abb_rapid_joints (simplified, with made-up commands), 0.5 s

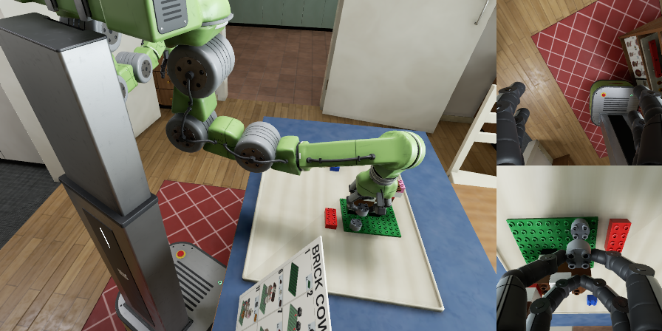R joints 72 -14 84 39 142 144 -61, 282 -569 963, 27 15 -95, -48 88 1, 24, tips 18 -20 146, 18 20 146, -18 6 145, -18 -3 146. L joints 22 -10 89 33 121 147 -171, 490 358 997, 0 0 -100, 0 -100 0, 126, tips 18 74 147, 18 -74 147, -18 -74 147, -18 74 147. Torso joints 737. Base. Camera -371 -637 1580, 62 44 -65, 58 -81 1
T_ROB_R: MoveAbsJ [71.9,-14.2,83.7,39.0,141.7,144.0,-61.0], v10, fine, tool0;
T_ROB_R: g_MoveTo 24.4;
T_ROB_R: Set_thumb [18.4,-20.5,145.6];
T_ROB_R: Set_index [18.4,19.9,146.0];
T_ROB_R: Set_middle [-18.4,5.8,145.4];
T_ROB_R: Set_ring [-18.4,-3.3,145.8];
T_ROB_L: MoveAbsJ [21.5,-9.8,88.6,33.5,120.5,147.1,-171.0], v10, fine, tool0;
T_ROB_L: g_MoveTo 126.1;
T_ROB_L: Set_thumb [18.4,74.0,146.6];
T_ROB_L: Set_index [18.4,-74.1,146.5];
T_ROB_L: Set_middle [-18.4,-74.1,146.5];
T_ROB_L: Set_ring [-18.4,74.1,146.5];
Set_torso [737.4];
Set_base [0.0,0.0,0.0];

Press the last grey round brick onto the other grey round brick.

T_ROB_R: MoveAbsJ [72.0,-14.8,77.1,42.8,146.1,137.2,-57.3], v80, fine, tool0;
T_ROB_R: g_MoveTo 9.8;
T_ROB_R: Set_thumb [18.4,11.1,128.8];
T_ROB_R: Set_index [18.4,-23.9,118.3];
T_ROB_R: Set_middle [-18.4,-34.3,114.3];
T_ROB_R: Set_ring [-18.4,37.9,111.6];
Set_base [0.0,0.1,0.0];
